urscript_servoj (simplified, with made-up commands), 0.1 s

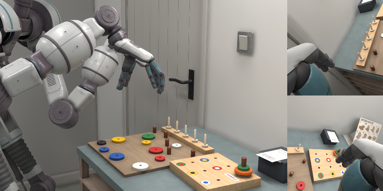R joints 73 53 -38 120 -129 93 -134, 685 -263 297, 0 0 -100, 100 0 0, 119, tips 21 -14 152, 30 130 154, 6 130 155. L joints 43 -24 17 138 -19 -115 -32, 560 217 207, 1 0 -100, -100 0 -1, 119, tips 21 13 152, 30 -130 154, 6 -130 154. Torso joints 495. Base. Camera 1028 -1562 571, -24 94 -22, 97 25 0
right: servoj([1.2814, 0.9327, -0.6625, 2.0950, -2.2544, 1.6295, -2.3382])
right: rq_move(0)
right: set_thumb([0.021, -0.014, 0.152])
right: set_index([0.030, 0.130, 0.154])
right: set_middle([0.006, 0.130, 0.155])
left: servoj([0.7578, -0.4107, 0.2961, 2.4168, -0.3314, -2.0107, -0.5531])
left: rq_move(0)
left: set_thumb([0.021, 0.013, 0.152])
left: set_index([0.030, -0.130, 0.154])
left: set_middle([0.006, -0.130, 0.154])
set_torso([0.495])
set_base([0.000, 0.000, 0.0000])

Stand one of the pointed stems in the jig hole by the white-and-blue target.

right: servoj([1.2799, 0.9334, -0.6617, 2.0958, -2.2553, 1.6267, -2.3376])
left: servoj([0.7572, -0.4099, 0.2940, 2.4159, -0.3340, -2.0098, -0.5531])
set_base([-0.016, -0.029, 0.1016])
